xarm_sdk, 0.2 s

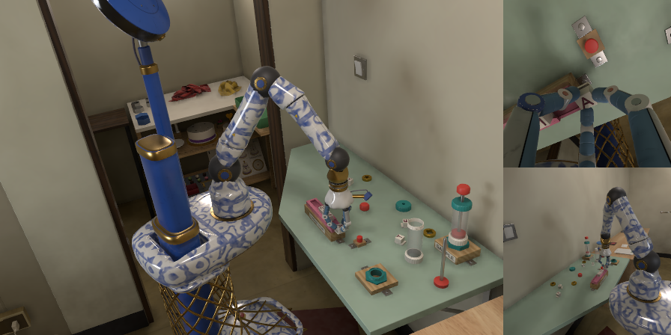R 269 -331 73, 1 0 -100, -98 -21 -1, 20, tips 0 -19 146, 13 8 145, -17 9 146. Camera -607 -1179 980, 48 74 -47, 79 -60 -13
arm.set_servo_cartesian([269.1, -331.2, 73.0, -179.6, -0.1, -78.1])
arm.set_gripper_position(118)
arm.move_thumb(0.0, -18.9, 146.0)
arm.move_index(13.5, 7.8, 145.4)
arm.move_middle(-16.6, 9.5, 146.1)

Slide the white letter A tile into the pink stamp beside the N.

arm.set_servo_cartesian([268.8, -329.2, 72.7, -179.4, 0.6, -78.2])
arm.set_gripper_position(29)
arm.move_thumb(0.0, -9.0, 141.9)
arm.move_index(3.0, 1.8, 140.3)
arm.move_middle(-4.6, 0.6, 139.2)
